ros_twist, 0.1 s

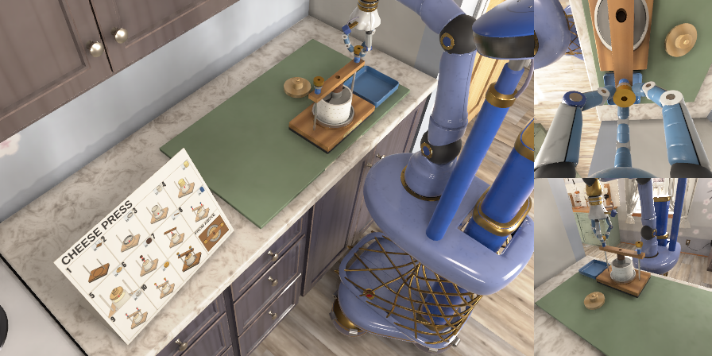R 433 -100 260, 1 0 -100, 85 -53 0, 25, tips 0 -20 146, 21 11 147, -15 10 146. Base. Camera -229 1039 1231, 43 -45 -78, -74 -68 -1

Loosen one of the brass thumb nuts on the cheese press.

twist: {linear: {x: 0.011, y: 0.001, z: 0.001}, angular: {x: -0.06, y: 0.05, z: 2.04}}
gripper: {position: 0.010}
thumb: {thumb_x: 0.000, thumb_y: 0.000, thumb_z: 0.000}
index: {index_x: 0.000, index_y: 0.000, index_z: 0.000}
middle: {middle_x: 0.000, middle_y: 0.000, middle_z: 0.000}
cmd_vel: {linear: {x: 0.000, y: 0.000}, angular: {z: 0.00}}
